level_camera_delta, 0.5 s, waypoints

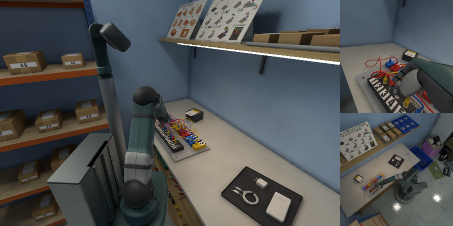R -70 622 1067, -35 86 38, 64 -7 76, 1, tips 15 35 123, 16 58 125, 7 45 63. Base. Camera 742, -1 45 89, 100 3 0

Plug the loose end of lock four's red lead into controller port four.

R519532509500503500499t502514495i502487495m500500500 B500500500
